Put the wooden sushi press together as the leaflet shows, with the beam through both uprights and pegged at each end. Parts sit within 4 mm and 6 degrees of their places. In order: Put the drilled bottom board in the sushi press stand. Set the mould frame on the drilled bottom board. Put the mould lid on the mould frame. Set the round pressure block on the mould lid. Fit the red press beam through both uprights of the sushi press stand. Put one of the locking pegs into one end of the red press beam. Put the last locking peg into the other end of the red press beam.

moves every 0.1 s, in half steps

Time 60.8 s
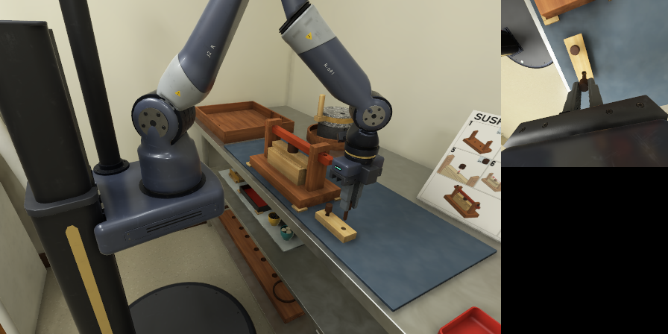C527 R564598388500600500589500545017e509473397

R487418550
R484422566
R482424575
R482426580
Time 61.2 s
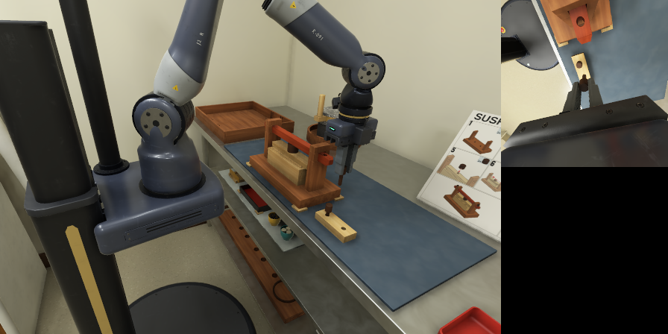C527 R561578402500600500589501545017e496465404

R483428577
R484430574
R485438570
R488472552
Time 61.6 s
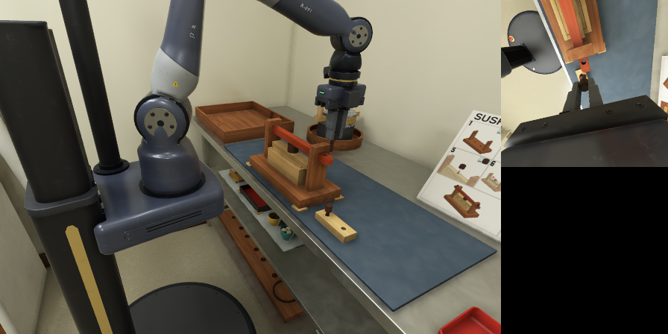C527 R558563418500600500589501545017e486461408

R493504532
R498512513
R499506503
hold
